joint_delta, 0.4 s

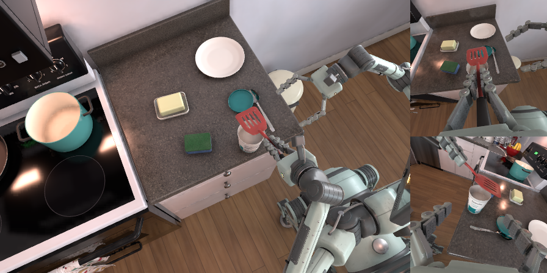R joints 84 12 -49 100 -83 70 -10, 456 194 158, -3 87 -49, 99 8 8, 116. L joints 50 118 10 133 -63 77 46, 367 311 208, 78 0 -63, 5 -100 5, 8. Torso joints 235. Camera 155 551 1007, 36 -9 -93, -41 -91 -7

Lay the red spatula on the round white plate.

R525465486430534567310442 L351479505431407387444493
